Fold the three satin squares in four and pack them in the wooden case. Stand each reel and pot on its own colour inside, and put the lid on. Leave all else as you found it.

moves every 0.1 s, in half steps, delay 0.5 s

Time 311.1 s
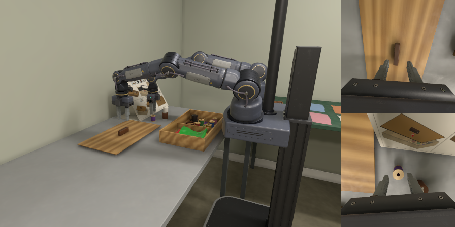C517 R472611616500600500525500597046e545525607 L436602552500600500590500457044e502523513

R504528502
R504530502
R502524501
R503518499
hold
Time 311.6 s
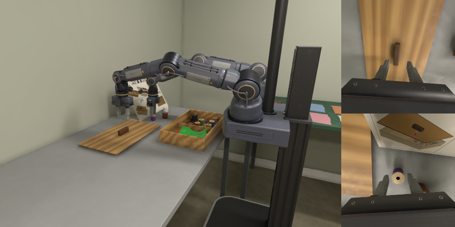C517 R472617616500600500524500597046e545529607 L436602552500600500590500457044e502523513

hold
hold
hold
hold
R504498500
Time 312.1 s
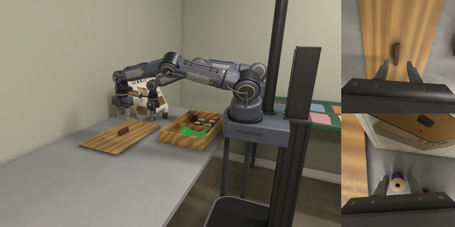C517 R472624617500600500524500597046e544534607 L436602552500600500590500456044e502523513

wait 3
R503496499500500500494
hold
hold
R504500500500500500494
hold
R504498500500500500494
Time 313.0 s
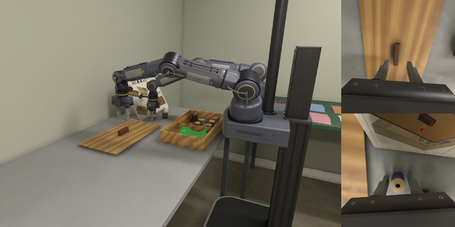C517 R472624616500600500524500597046e544534607 L436602552500600500590500457044e502523513

hold
hold
hold
R502498501500500500494
hold
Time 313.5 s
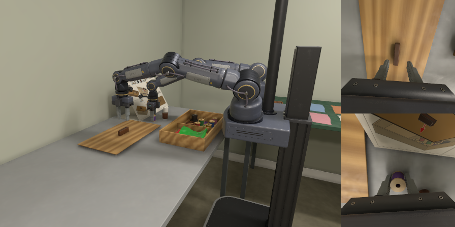C517 R472624616500600500524500597034e544534607 L436602552500600500590500457044e502523513

hold
hold
R504484500
R505468498
R505450498500498500500
R507442499500498500500
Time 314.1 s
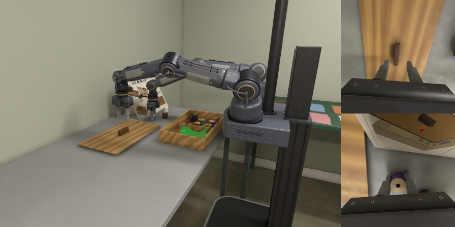C517 R472624616500600500524500597032e544535607 L436602552500600500590500456044e502523513

R509442500
R512450497500498500500
R524458496500492500500
R537464495500486500500
R561468492500484500500
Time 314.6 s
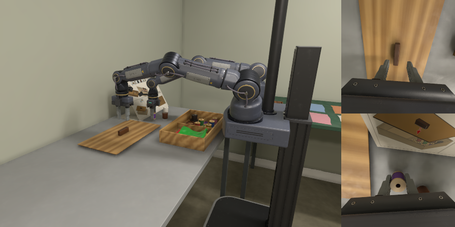C517 R472619616500600500524500597032e544530607 L436602552500600500590500457044e502523513

R580472488500484500500
R596476487500484500500
R608478485500484500500
R612484485501484498500
R612488485499484497500
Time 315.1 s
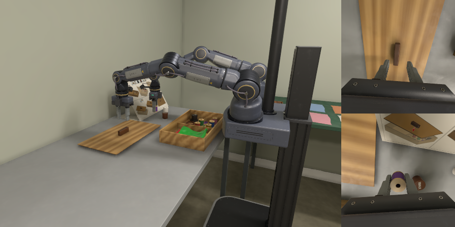C517 R476607616500600500518500598032e548516608 L436602552500600500590500456044e502523513

R603494485499484497500
R599498486501482498500
R603500485501480498500
R606502484500480500500
R604506484498480499500
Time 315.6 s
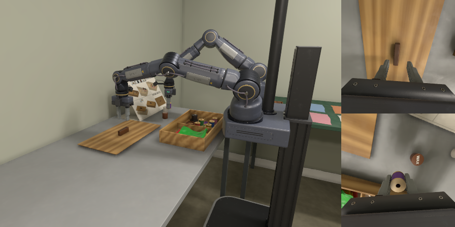C517 R500601612499600501504500600032e562492611 L436602552500600500590500457044e502523513

R601508485498480499500
R592508487501480498500
R585508488501480498500
R567510489500482500500
R552514491500488500500
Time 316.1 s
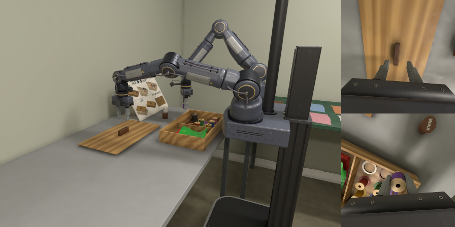C517 R527601609499600500488499599032e575480613 L436602552500600500590500456044e502523513

R541522492500494500500
R533526495
R523526497
R512518499
R505510498
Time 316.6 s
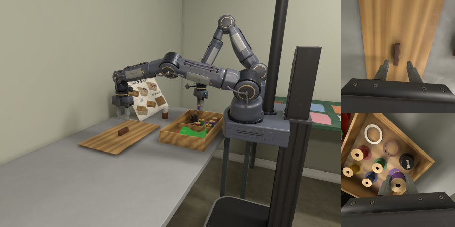C517 R549604605500600500470500595032e583474613 L436602552500600500590500456044e502524513

hold
R503500499
hold
hold
R500504500
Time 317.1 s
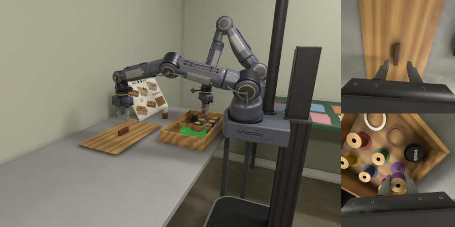C517 R556610604500600500468500595032e579476611 L436602552500600500590500456044e502524513

R500508500
R500510500
R500510500
R500510500
R500510500
R501510498
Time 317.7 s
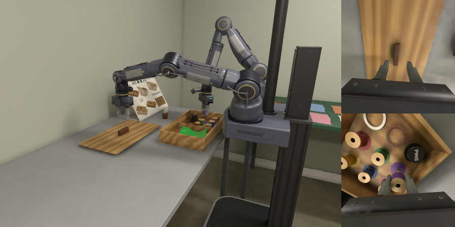C517 R556611604500600500468500595032e578477610 L436602552500600500590500456044e502523513

R503510499
R503510499
R502510501
R500510500
R502512501
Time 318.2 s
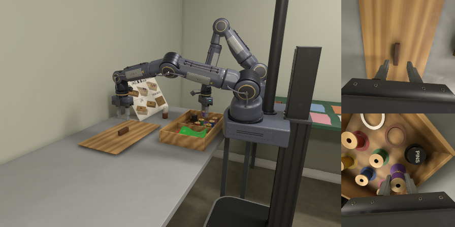C517 R555614604500600500468500595032e575479610 L436602552500600500590500457044e502523513

R503512499
R503510499
R503510499
R502510501
R502510501
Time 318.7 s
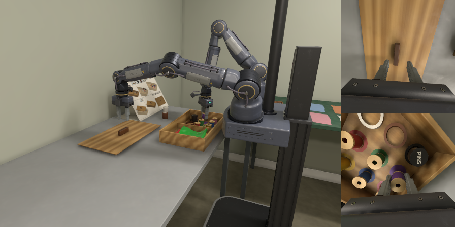C517 R555617604500600500468500595032e572481609 L436602552500600500590500456044e502523513

R503510499
R503512499
R503510499
R503510499
R503510499
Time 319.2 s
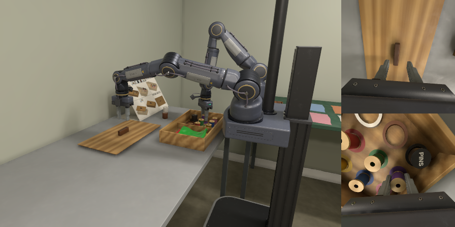C517 R555620604500600500468500595032e569484608 L436602552500600500590500456044e502523513

hold
R502498501
hold
hold
R503500499
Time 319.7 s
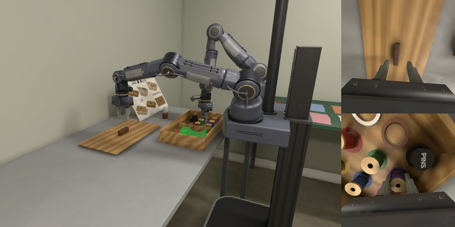C517 R555622604500600500468500595032e566486607 L436602552500600500590500457044e502523513

hold
hold
R503500499500500500512
hold
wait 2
R502498501
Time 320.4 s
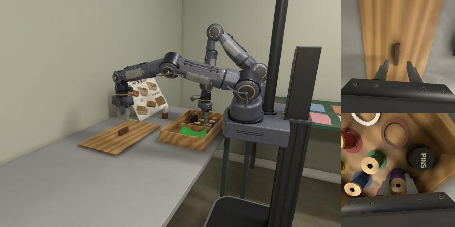C517 R555622604500600500468500595032e566486607 L436602552500600500590500457044e502523513

hold
hold
hold
hold
hold
R500500500
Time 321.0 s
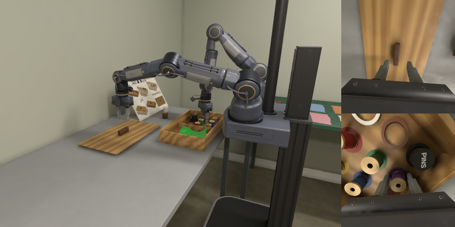C517 R555622604500600500468500595044e566486607 L436602552500600500590500456044e502523513

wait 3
R503488499
R503476499
R503462499
R503454499
R502452501
R500456500
R494458504499502497500
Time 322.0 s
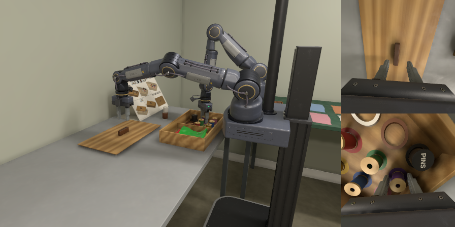C517 R555622604500600500468500595044e567486607 L436602552500600500590500456044e502523513

R481460507499506497500
R459464517500510500500
R440470526500514500500
R425482530500520500500
R422496532500524500500
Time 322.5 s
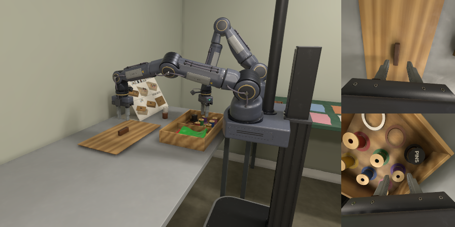C517 R555611604500600500468500595044e577477610 L436602552500600500590500457044e502523513

R414500534502524501500
R409500536502524501500
R401500539499526502500
R401500539499526502500
R406500538500526500500
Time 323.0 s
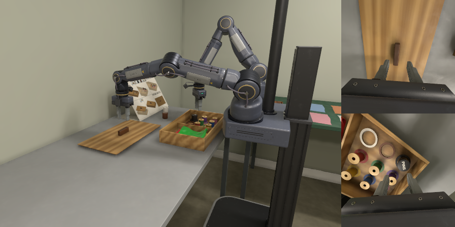C517 R543603609501600500478500598044e582476615 L436602552500600500590500457044e502524513

R412500535502526501500
R424502531501526503500
R434502525501524503500
R446508522500516500500
R454514519500508500500
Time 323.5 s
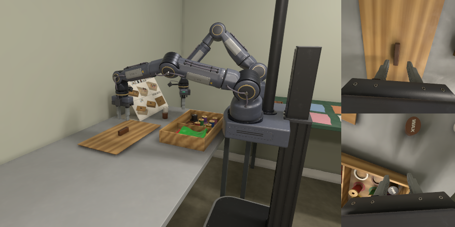C517 R519603619501600500501500600044e571486617 L436602552500600500590500457044e502523513

R464524517
R470530513501502503500
R479528508501504503500
R487520505
R495508502
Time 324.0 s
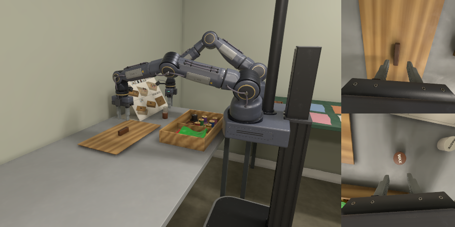C517 R499604626501600500521500598044e561498617 L436602552500600500590500457044e502523513

R499502502500500500500
hold
hold
R503506499500500500508
R503514499
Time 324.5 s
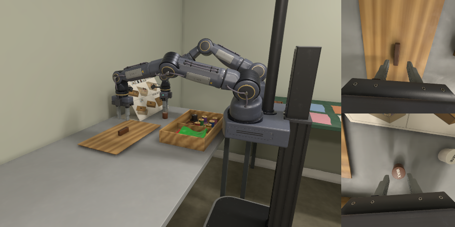C517 R492611629500600500524500597044e555507617 L436602552500600500590500456044e502523513

R504524500
R504530502
R504534502
R502534501
R502526501
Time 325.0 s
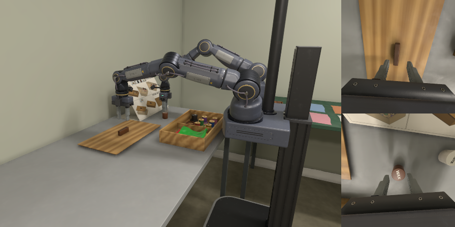C517 R491612629500600500524500597044e555508617 L436602552500600500590500456044e502523513

R503520499
hold
hold
hold
hold
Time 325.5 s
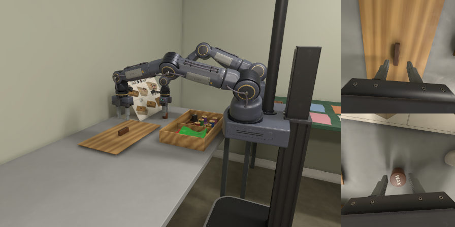C517 R491620629501600500524500597052e553513618 L436602552500600500590500457044e502523513

R503498499500500500494
hold
hold
R502498501501500503494
hold
R503498499500500500494
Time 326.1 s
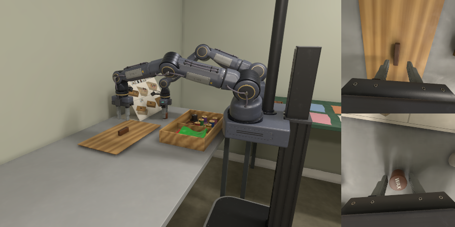C517 R491622629500600500524500597052e552515618 L436602552500600500590500456044e502523513

R503500499
hold
hold
R502500501500500500494
hold
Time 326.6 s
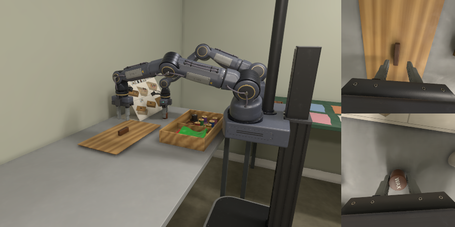C517 R492622629500600500524500597038e552514618 L436602552500600500590500457044e502523513

hold
R503484499
R503466499
R503444497500498500500
R509436495500496500500
R510436493500494500500
R517446488500492500500
R534452474500486500500
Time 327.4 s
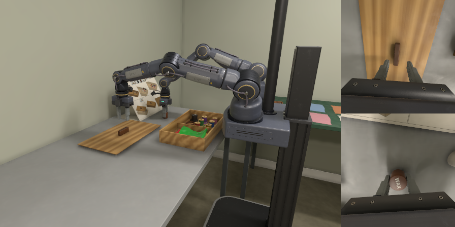C517 R491621629500600500524500597038e552514618 L436602552500600500590500457044e502523513

R555456457500482500500
R575460442500480500500
R583470432500480500500
R586484431500480500500
R585494433498480499500
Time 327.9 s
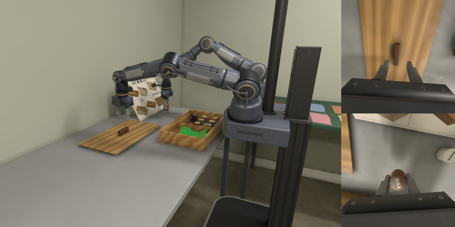C517 R494606627500600500519500598038e557503617 L436602552500600500590500457044e502523513

R584502435498478499500
R583506434501478498500
R569512444501482498500
R550516461500486500500
R535526476
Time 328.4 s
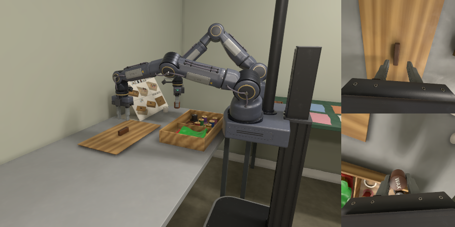C517 R513599612499600500501500600038e569486613 L436602552500600500590500457044e502523513

R524536485
R516536490
R507528494
R503514497
R502504501
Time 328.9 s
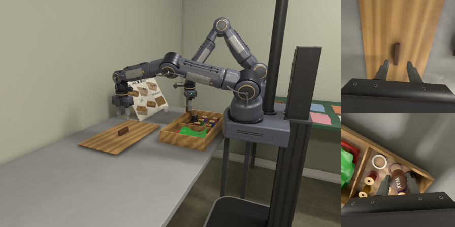C517 R530602598499600500485500599038e574479607 L436602552500600500590500457044e502523513

hold
hold
R503504499
R503510499
R502518501500498500500
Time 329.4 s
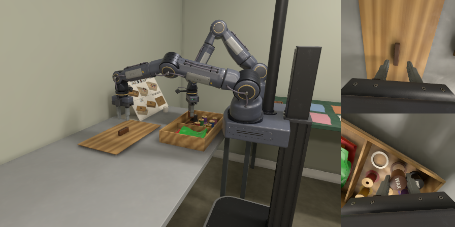C517 R532609597500600500485500599038e570482605 L436602552500600500590500456044e502523513

R500522500
R502524501
R502524501
R502518501498500499500
R502514501
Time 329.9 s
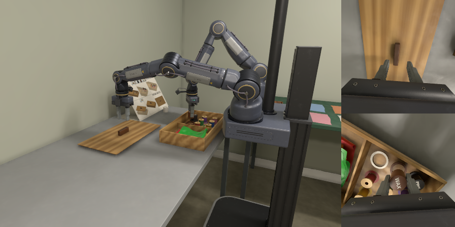C517 R533611597500600500485500599038e569482605 L436602552500600500590500456044e502523513

R502506501
hold
hold
hold
R503502499
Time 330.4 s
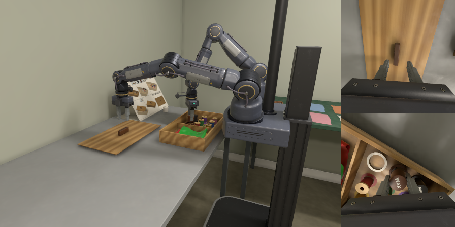C517 R532617597500600500484501599038e565487605 L436602552500600500590500457044e502523513

R503506499
R503508499502500501500
R502508501
R502508501
R502508501
R503506499
R503506499
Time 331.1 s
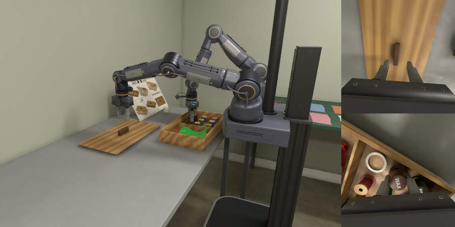C517 R533618597500600499484501599038e564488605 L436602552500600500590500456044e502523513

R502498501
hold
hold
hold
hold
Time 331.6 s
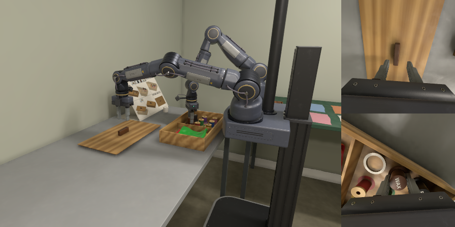C517 R533620597500600500484500599038e562489604 L436602552500600500590500456044e502523513

hold
R503500499500500500510
hold
hold
hold
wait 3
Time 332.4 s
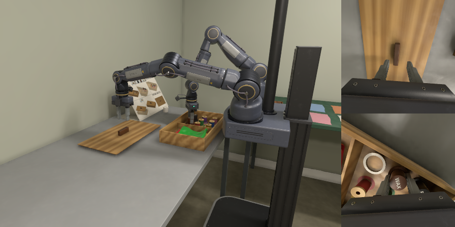C517 R533620597500600500484500599038e562489604 L436602552500600500590500457044e502523513

hold
R503486499
R503472499
R502458501
R502450501
R502450501
R502454501500502500500
R497460507500504500500
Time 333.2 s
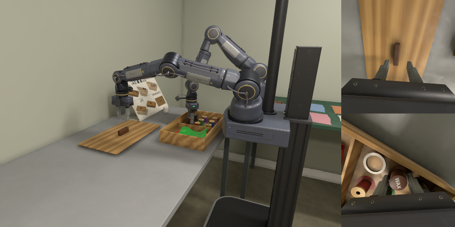C517 R533620597500600500484500599048e563489604 L436602552500600500590500457044e502523513

R490464517500506500500
R477470540500510500500
R466478561500514500500
R457488575500520500500
R457496579500524500500
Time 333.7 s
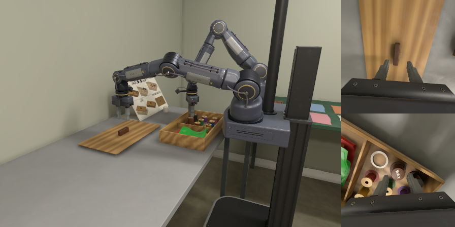C517 R533608597500600500485500599048e571481606 L436602552500600500590500457044e502523513

R456498583500524500500
R453500589500524500500
R449502598499526502500
R450502600501526503500
R451500599502526501500
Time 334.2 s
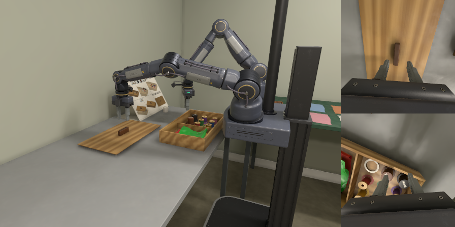C517 R525602608500600500496500600048e574481612 L436602552500600500590500457044e502523513

R453502595502526501500
R453504589500524500500
R457504581500524500500
R461504570502524501500
R467506558501522503500
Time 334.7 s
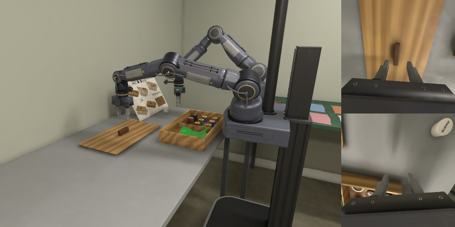C517 R513602632500600500518501598048e570490621 L436602552500600500590500457044e502523513

R471510549501514503500
R474516543500508500500
R477524536500506500500
R480528528502506501500
R486524520502504501500
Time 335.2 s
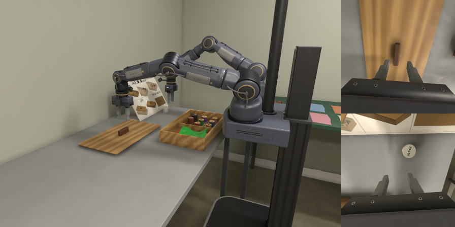C517 R500603654500600500539500592048e563504628 L436602552500600500590500456044e502523513

R492518512
R498508505500502500500
hold
hold
R503500499
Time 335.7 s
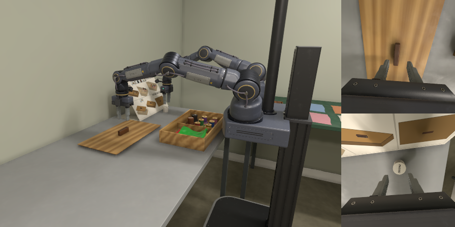C517 R494608665500600500548500588048e558519632 L436602552500600500590500456044e502523513

hold
R503506499
R503514499
R503526499
R501532498
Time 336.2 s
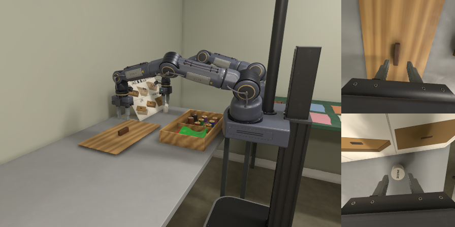C517 R492611667500600500549500587048e557523632 L436602552500600500590500456044e502523512

R501534498
R501534498
R503528499501500503500
R503520497
R503510499
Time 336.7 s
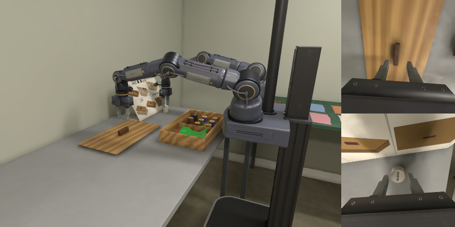C517 R492615667500600500549500587048e556526632 L436602552500600500590500457044e502523513

R503504499
hold
hold
hold
hold
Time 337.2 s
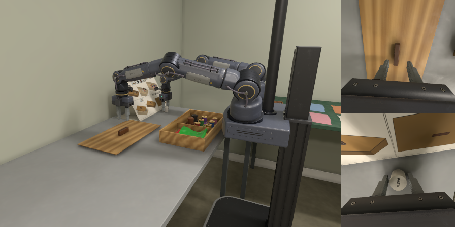C517 R492622667499600500549500587048e556531632 L436602552500600500590500456044e502523513

R503496497
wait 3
R503498499500498500494
hold
R503498499500500500500
R503498499500500500494
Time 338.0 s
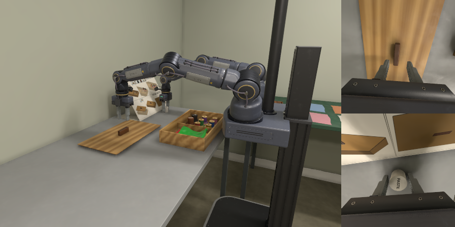C517 R492623666499600500549500587048e556531633 L436602552500600500590500456044e502523513

hold
R503498499500500500494
hold
hold
hold
hold
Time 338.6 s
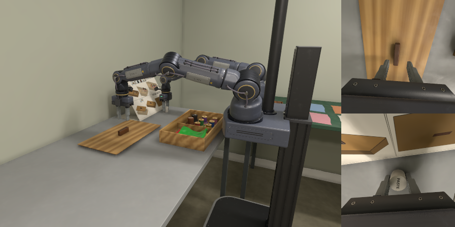C517 R492622667500600500548500588038e556531633 L436602552500600500590500457044e502523513

R503484497
R503466497500498500500
R504446495500496500500
R508438493500494500500
R509438489500494500500
R512448483500492500500
R515458472501484498500
R519466454501478498500
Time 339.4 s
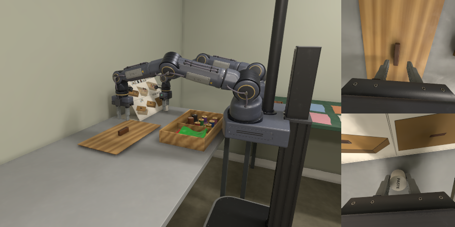C517 R492618666500600500548500588038e556528632 L436602552500600500590500456044e502523513

R526470433500476500500
R534470416500474500500
R538474403498474499500
R540478393498474499500
R541484391500474500500
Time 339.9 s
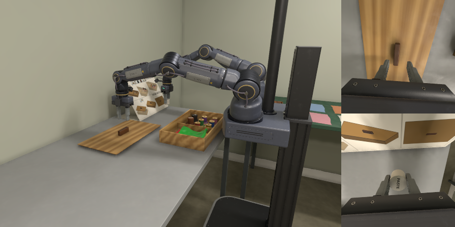C517 R494605662500600501539499592038e559515631 L436602552500600500590500456044e502523513

R542486392500474500500
R541492396498474499500
R540496397498474499500
R541500400500472500500
R543500396500472500500
